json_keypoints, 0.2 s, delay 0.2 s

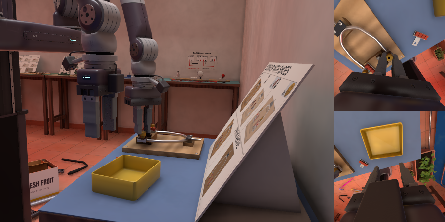R 451 -246 120, 1 0 -100, 0 -100 0, 56. L 446 -16 65, -1 0 -100, -66 -75 0, 18. Base. Camera 764 -759 267, -31 93 -18, 95 32 3
{"right": {"points": [450.1, -245.9, 239.9, 450.8, -208.3, 119.7, 450.8, -284.3, 120.0]}, "left": {"points": [446.7, -16.4, 185.3, 433.2, -30.2, 65.4, 458.7, -1.4, 65.3]}, "base": [0.0, 0.0, 0.000]}

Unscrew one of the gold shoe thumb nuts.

{"right": {"points": [450.1, -246.1, 239.7, 450.8, -208.6, 119.6, 450.8, -284.6, 119.9]}, "left": {"points": [446.7, -17.0, 185.7, 430.3, -34.7, 65.7, 462.4, 1.6, 65.7]}, "base": [-0.1, 0.0, 0.000]}
